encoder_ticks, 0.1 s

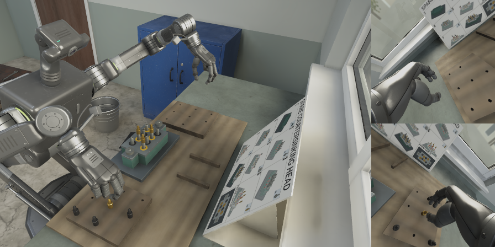R joints 139 57 -94 111 -97 84 -124, 543 -247 97, 1 0 -100, 100 -4 1, 21, tips 15 29 124, 24 65 125, 6 65 125, -10 40 66, -21 39 60. L joints 143 61 -92 92 91 -87 29, 564 345 164, 0 0 -100, -100 4 0, 37, tips 15 -21 124, 24 -72 125, 6 -73 125, -10 -40 66, -21 -39 60. Torso joints 107. Base. Camera 875 -550 633, -31 74 -60, 91 42 5
3631,2701,980,3310,948,3007,632,21,15,29,124,24,65,125,6,65,125,-10,40,66,-21,39,60,3680,2743,1005,3091,3080,1055,2376,37,15,-21,124,24,-72,125,6,-73,125,-10,-40,66,-21,-39,60,107,0,0,2048

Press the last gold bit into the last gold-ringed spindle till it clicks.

3602,2723,954,3343,913,2969,652,21,15,29,124,24,65,125,6,65,125,-10,40,65,-21,39,59,3681,2743,1005,3092,3080,1054,2376,36,16,-21,124,24,-72,126,5,-72,125,-10,-39,66,-21,-39,59,106,0,0,2048
